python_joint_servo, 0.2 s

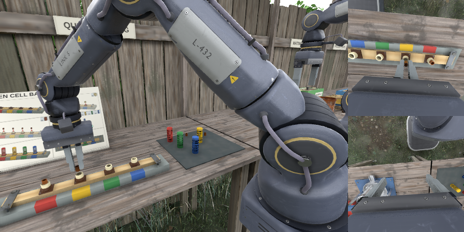R joints 18 -16 17 116 -16 80 1, 279 -280 265, 0 0 -100, 0 100 0, 110. L joints 36 32 -7 75 -13 60 -37, 421 562 81, -1 0 -100, 1 100 0, 11. Torso joints 523. Base. Camera -71 500 339, 85 -44 -28, -47 -88 -3
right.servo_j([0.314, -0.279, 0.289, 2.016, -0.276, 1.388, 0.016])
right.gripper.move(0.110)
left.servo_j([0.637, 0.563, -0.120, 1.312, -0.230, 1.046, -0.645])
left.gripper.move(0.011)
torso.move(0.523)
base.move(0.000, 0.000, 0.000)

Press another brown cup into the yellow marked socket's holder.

left.servo_j([0.637, 0.563, -0.120, 1.315, -0.230, 1.043, -0.645])
left.gripper.move(0.007)
